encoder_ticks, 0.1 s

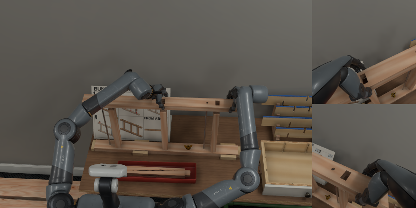R joints 70 85 -41 74 106 -76 15, 640 -442 374, -1 37 -93, 100 1 -1, 51, tips 17 12 124, 26 79 125, 6 79 125, -14 43 57. L joints 110 32 -74 59 -91 69 -120, 636 -133 380, -2 -32 -95, -100 1 1, 51, tips 17 -18 124, 27 -85 124, 6 -85 124, -14 -43 56. Torso joints 524. Base. Camera -588 -267 1692, 68 9 -73, 8 -100 -5
2841,3020,1581,2885,3251,1186,2217,51,17,12,124,26,79,125,6,79,125,-14,43,57,3297,2416,1206,2724,1011,2833,680,51,17,-18,124,27,-85,124,6,-85,124,-14,-43,56,524,0,0,2048

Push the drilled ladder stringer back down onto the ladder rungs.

2829,3025,1582,2894,3255,1195,2216,36,19,40,119,26,64,122,6,65,122,-13,43,57,3294,2419,1204,2734,1007,2829,686,36,21,-49,116,28,-70,123,4,-69,120,-13,-42,56,525,0,0,2048
